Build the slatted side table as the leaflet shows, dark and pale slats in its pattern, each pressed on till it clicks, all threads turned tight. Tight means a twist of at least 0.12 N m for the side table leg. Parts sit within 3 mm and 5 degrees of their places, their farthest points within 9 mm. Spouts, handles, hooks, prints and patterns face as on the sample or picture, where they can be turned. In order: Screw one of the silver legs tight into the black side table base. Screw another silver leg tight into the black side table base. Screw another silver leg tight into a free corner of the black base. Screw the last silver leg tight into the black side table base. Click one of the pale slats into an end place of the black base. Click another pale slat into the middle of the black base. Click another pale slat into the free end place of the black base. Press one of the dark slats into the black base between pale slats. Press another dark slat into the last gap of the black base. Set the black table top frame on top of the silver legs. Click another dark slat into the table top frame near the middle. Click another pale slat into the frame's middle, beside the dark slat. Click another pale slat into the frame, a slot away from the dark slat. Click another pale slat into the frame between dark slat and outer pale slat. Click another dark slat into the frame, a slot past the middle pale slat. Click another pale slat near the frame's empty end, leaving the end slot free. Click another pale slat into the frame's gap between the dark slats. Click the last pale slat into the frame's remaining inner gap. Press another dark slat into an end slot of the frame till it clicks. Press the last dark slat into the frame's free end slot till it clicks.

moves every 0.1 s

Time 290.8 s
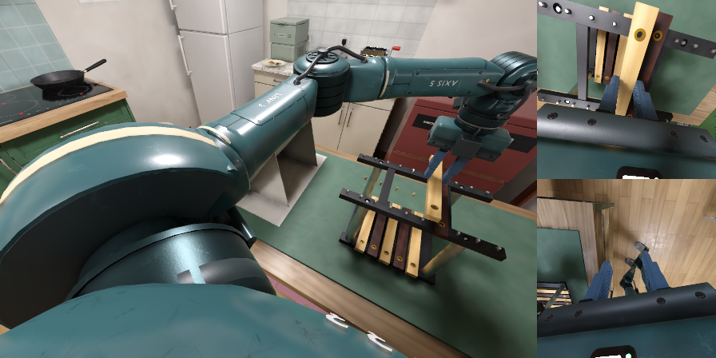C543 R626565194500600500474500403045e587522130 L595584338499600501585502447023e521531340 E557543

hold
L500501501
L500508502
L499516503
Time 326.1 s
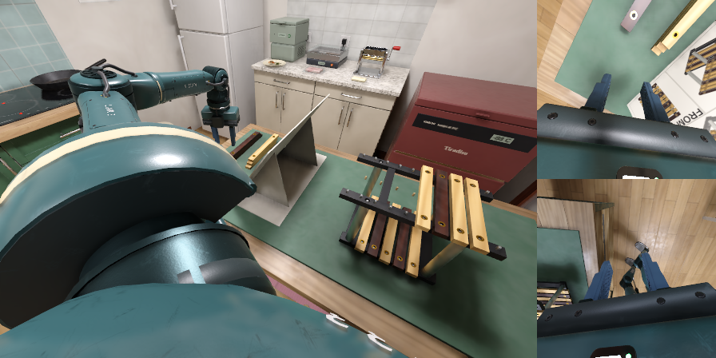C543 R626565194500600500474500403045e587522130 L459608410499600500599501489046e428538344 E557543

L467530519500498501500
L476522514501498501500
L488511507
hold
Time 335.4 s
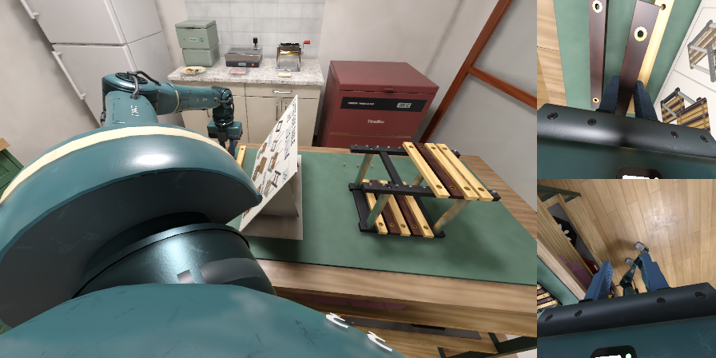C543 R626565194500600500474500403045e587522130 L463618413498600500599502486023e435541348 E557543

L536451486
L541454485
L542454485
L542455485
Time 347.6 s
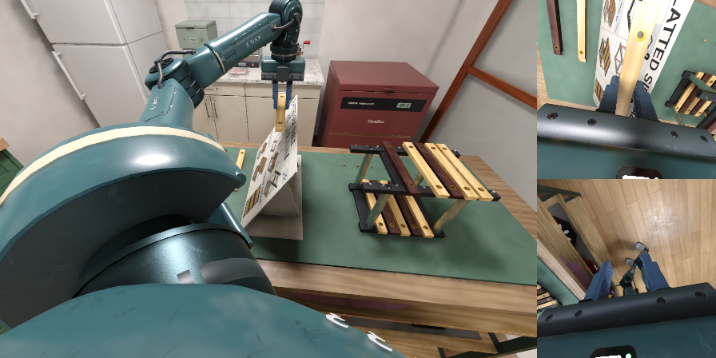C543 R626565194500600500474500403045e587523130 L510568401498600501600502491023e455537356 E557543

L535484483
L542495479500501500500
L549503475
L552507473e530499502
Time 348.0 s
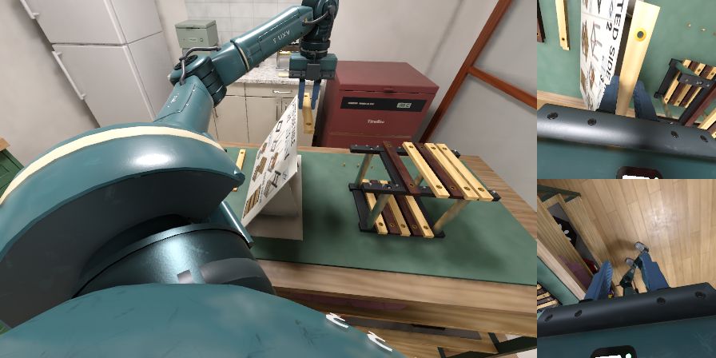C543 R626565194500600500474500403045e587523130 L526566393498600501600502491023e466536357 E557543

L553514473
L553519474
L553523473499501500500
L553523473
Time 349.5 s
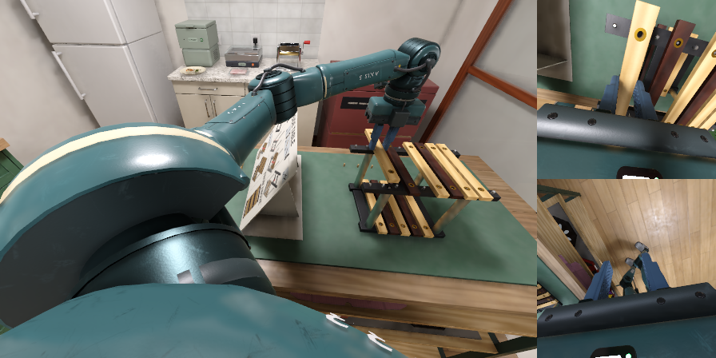C543 R626565194500600500474500403045e587523130 L573584369499600500599501489023e502541352 E557543

L499500501
hold
hold
hold
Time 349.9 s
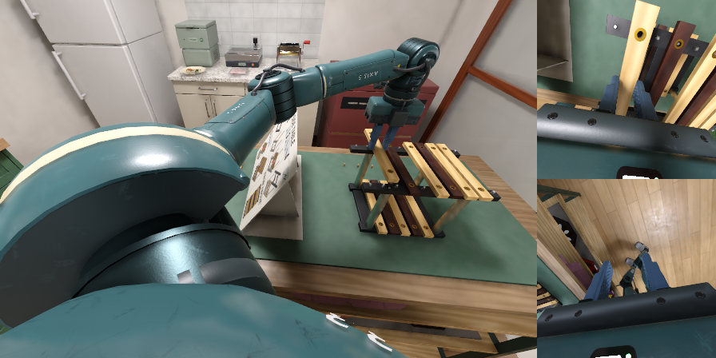C543 R626565194500600500474500403045e587523130 L573584369499600500599501490023e502541352 E557543

L500510499
L500519500
L499520500
L500514500
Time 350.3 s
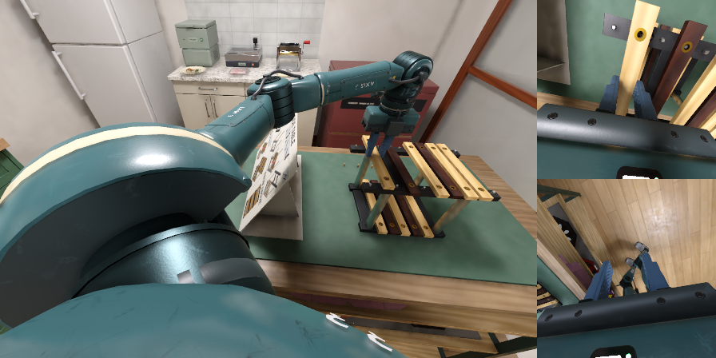C543 R626565194500600500474500403045e587523130 L573591369498600500599502489023e501544352 E557543

L500511500
L500509500
L500506500
hold
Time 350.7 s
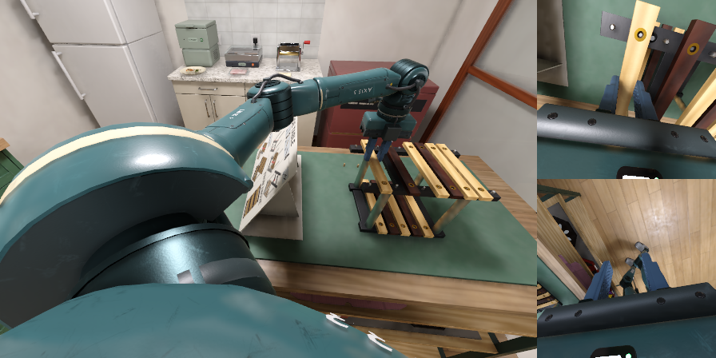C543 R626565194500600500474500403045e587523130 L573593369499600500599501489023e501545352 E557543

L500501500
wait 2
L500504500
L500507500
L500510500
L500512500
L499513500
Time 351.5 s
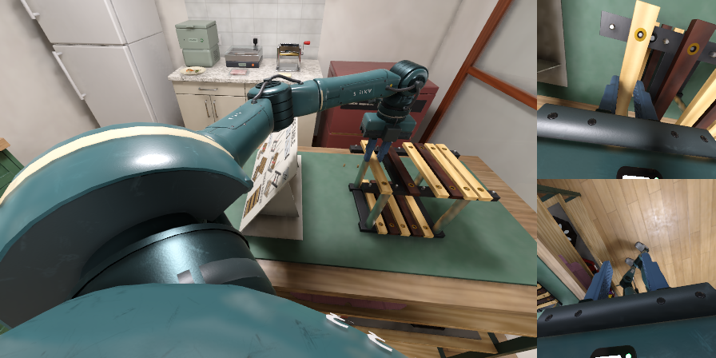C542 R626565194500600500474500403045e588523131 L573594369499600500599501490023e501546352 E557543

L499514500
hold
hold
L499509500500501501510
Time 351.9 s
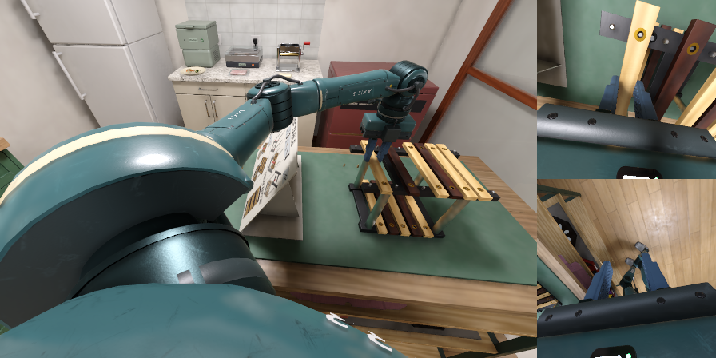C542 R626565194500600500474500403045e588523131 L573594369500600501599500489023e501546352 E557543

L499504500500501501508
L500499501500500500500
hold
hold
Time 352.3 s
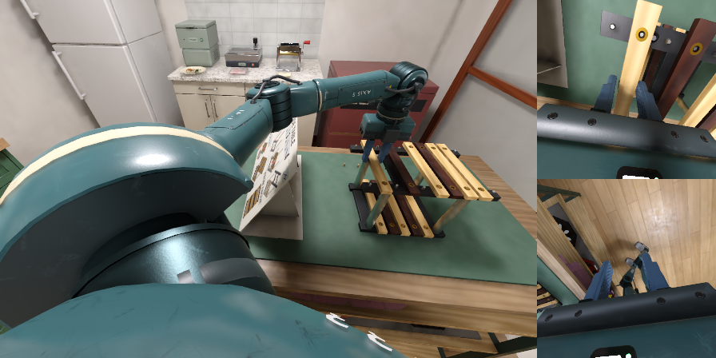C543 R626565194500600500474500403045e588523130 L573594369499600501599501489031e501546352 E557543

hold
hold
hold
hold
L499485501500500500515
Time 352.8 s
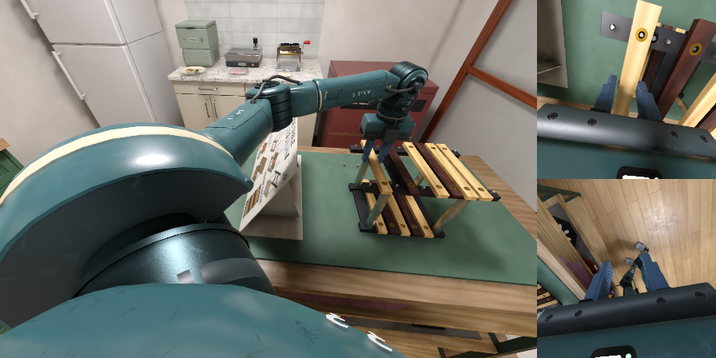C543 R626565194500600500474500403045e587523130 L573595369499600501599501489031e501546352 E557543

L495471503
L479463510
L462465517
L451470523
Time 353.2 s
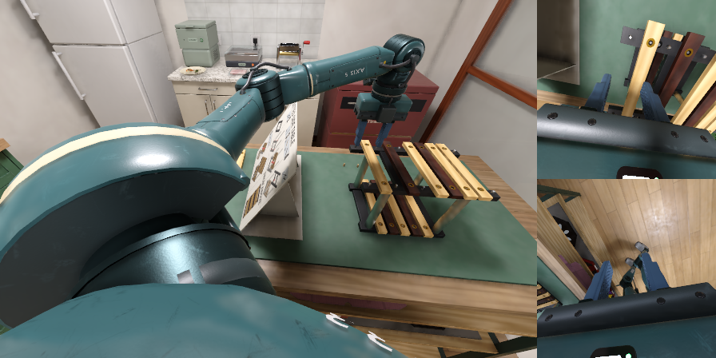C543 R626565194500600500474500403045e587523130 L564581373499600501599501489046e494541355 E557543

L447475525
L446476525499499500500
L446476526
L445479526
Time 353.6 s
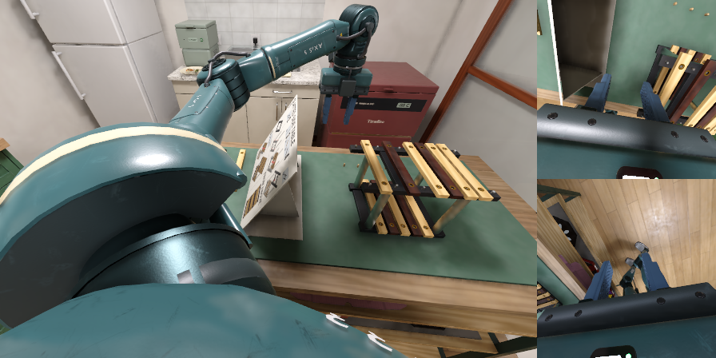C543 R626565194500600500474500403045e587523130 L542570384499600500600501490046e476538358 E557543

L444484526
L443492527
L443498527500499501500
L449503524
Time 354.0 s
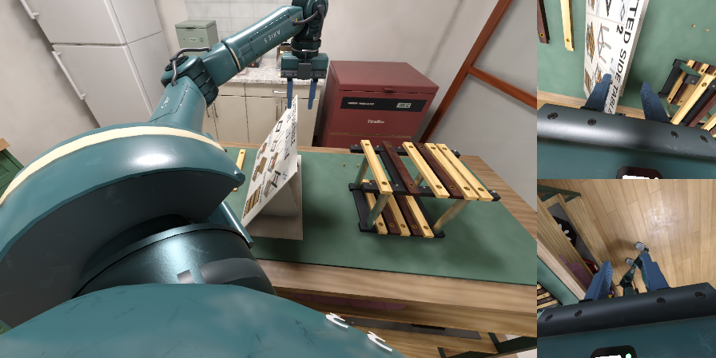C543 R626565194500600500474500403045e587523130 L518566395499600500600501491046e460537357 E557543

L457509520
L465523517
L469538515
L469548515
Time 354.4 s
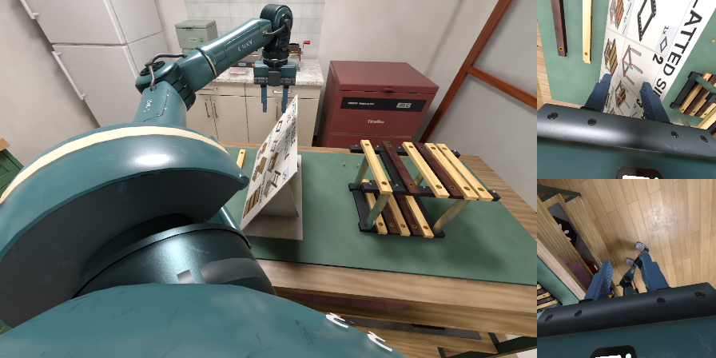C543 R626565194500600500474500403045e587523130 L502575403498600500600502491046e449539354 E557543

L468552515
L467553515
L467553515501499500500
L467553516
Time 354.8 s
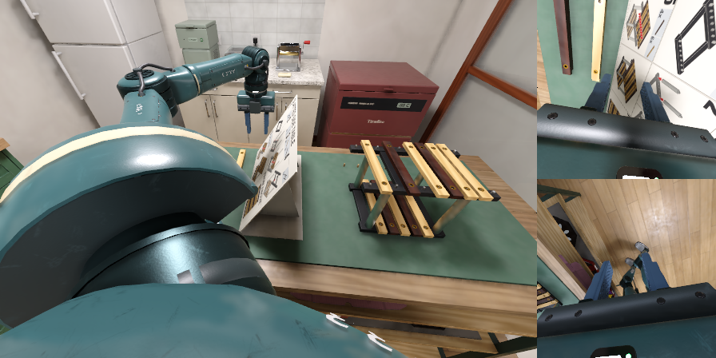C543 R626565194500600500474500403045e587523130 L488597409498600500600502491046e442541352 E557543

L467553516
L467553516
L470549515
L475541512
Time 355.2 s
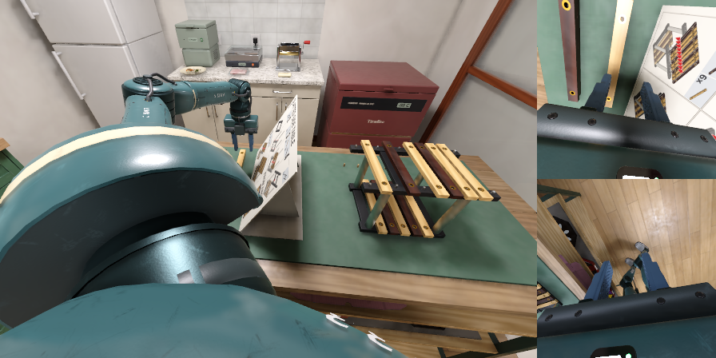C543 R626565194500600500474500403045e587523130 L474619416498600500600502491046e443544352 E557543

L482530508
L492516504
hold
L500500500
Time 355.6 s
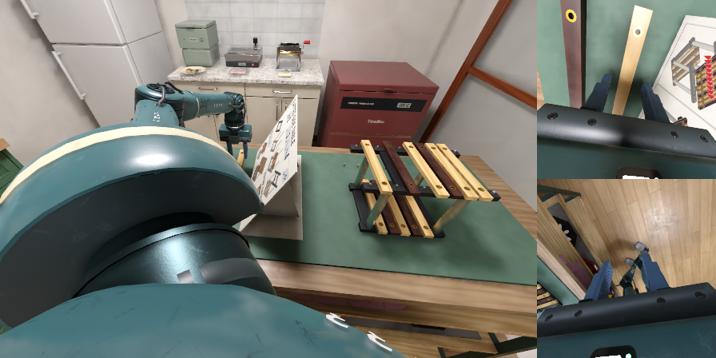C543 R626565194500600500474500403045e587523130 L470627418498600500600502491046e445547352 E557543

hold
L500501500500499500488
L500509500
L501516500500500500500
L501519500
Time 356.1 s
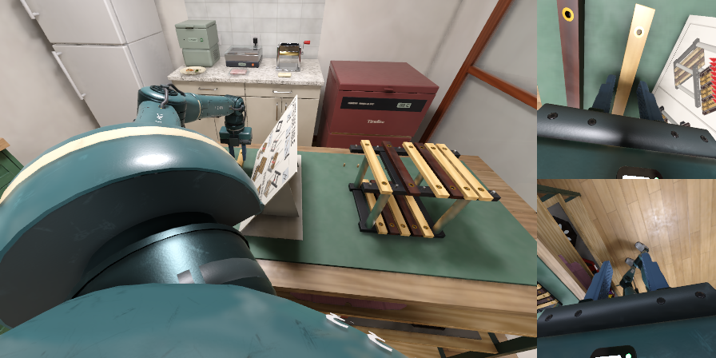C543 R626565194500600500474500403045e587523130 L470630418498600500600502492034e446549353 E557543

L500517500
L500510500
Le503499502
L500500500
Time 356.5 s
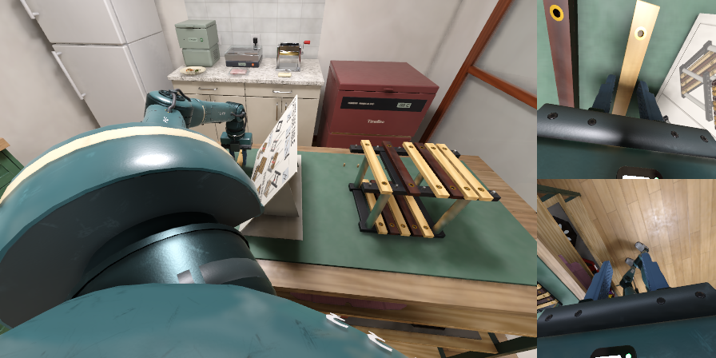C543 R626565194500600500474500403045e587523130 L470635418498600500600502491034e448550353 E557543

hold
hold
L500500500500500500466
hold
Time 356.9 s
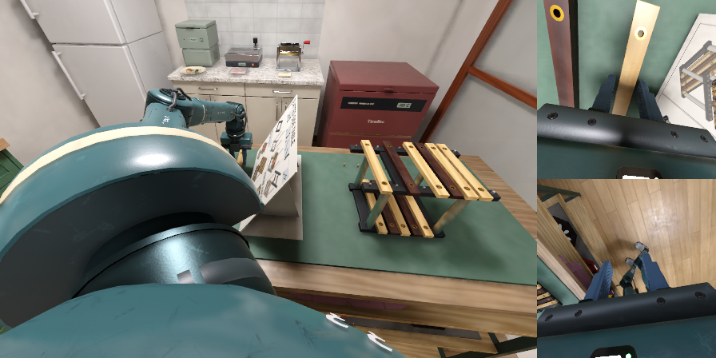C543 R626565194500600500474500403045e587523130 L470635418498600500600502491032e448550353 E557543

hold
hold
hold
hold
L502484499500501500500
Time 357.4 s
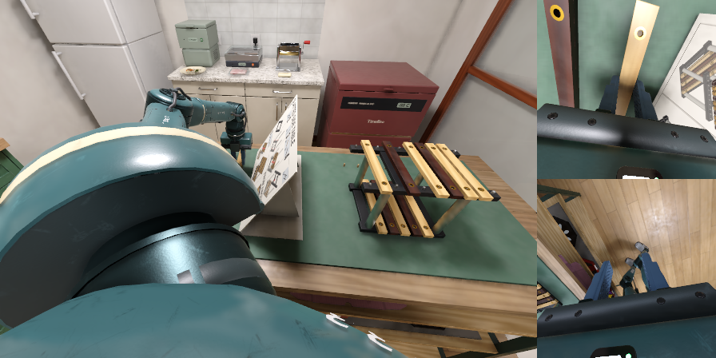C543 R626565194500600500474500403045e587523130 L470635418498600500600502491023e448550353 E557543

L505467498500503500500
L512452494500509500500
L520445490499515500500
L524442488499518500500
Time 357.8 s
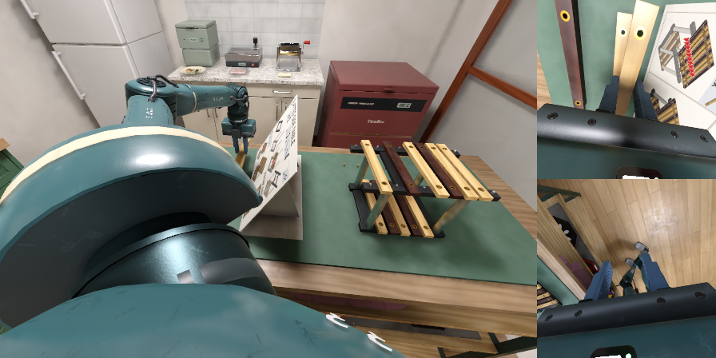C543 R626565194500600500474500403045e587523130 L475617416498600500598502479023e442544351 E557543

L526442488500518500500
L526443488500519500500
L526443488499519500500
L527443487499519500500
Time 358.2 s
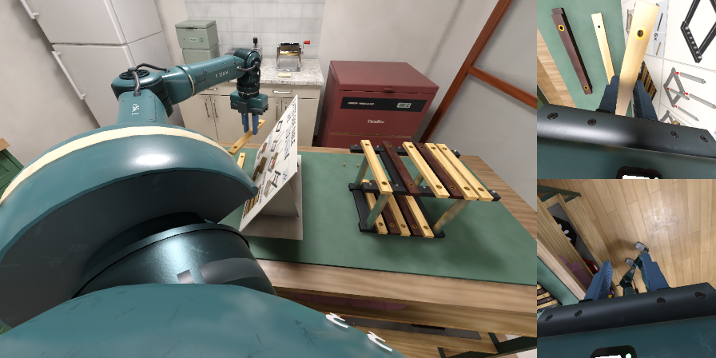C543 R626565194500600500474500403045e587522130 L486593411498600500589502454023e441540351 E557543

L527444487499519500500
L526445488500518500500
L525449488500518500500
L526464488500519500500e520492506
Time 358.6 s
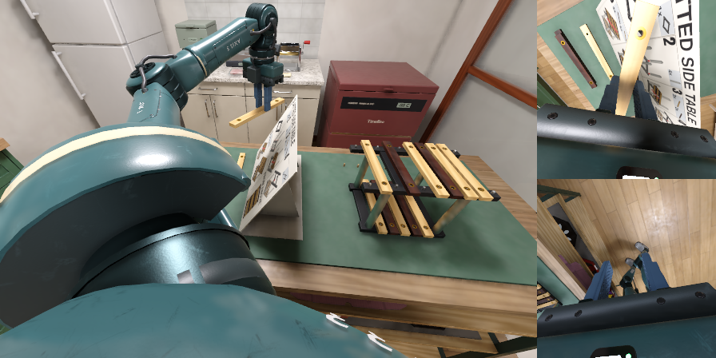C543 R626565194500600500474500403045e587522130 L495572406498600501576502435023e448538354 E557543

L530479486499521500500e520492505
L539491482499527500500
L547497478500534500500
L551500476500537500500
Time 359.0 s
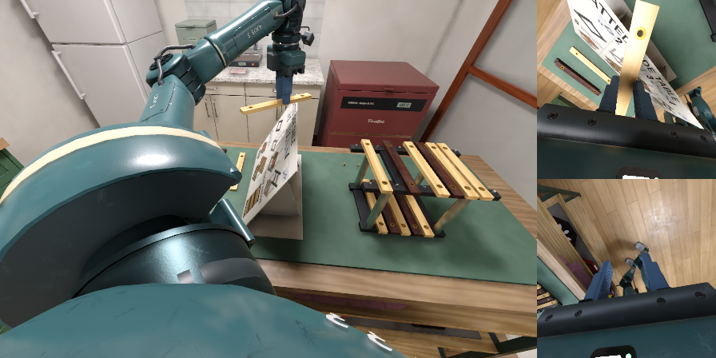C543 R626564194500600500474500403045e587522130 L512563398498600500542501409023e457536356 E557543

L552501476500537499500
L552501476500537499500
L552500476500537500500
L552500475500537500500e536491500
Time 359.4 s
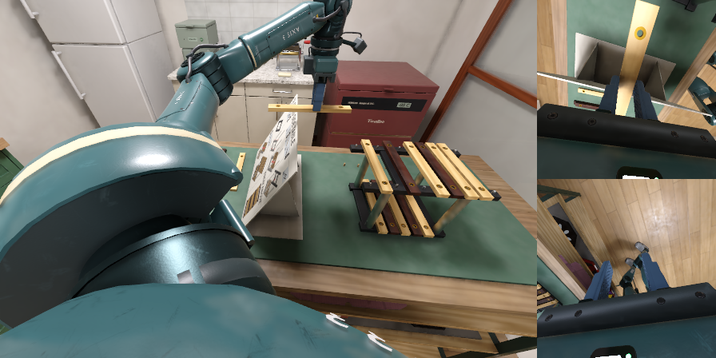C543 R626564194500600500474500403045e587522130 L534564388498600501488500401023e472535358 E557543

L551501475500537500500e537490498
L550504476500537499500e540494497
L551508476499537500500e541499493
L552514476500537500500
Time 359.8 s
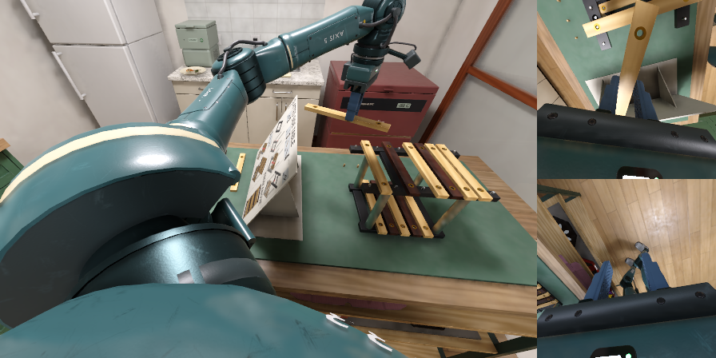C543 R626565194500600500474500403045e587523130 L556566377498600500438499422023e489533356 E557543

L552518476500537499500
L551521476500537499500
L551522476500537500500
L551522476500537500500
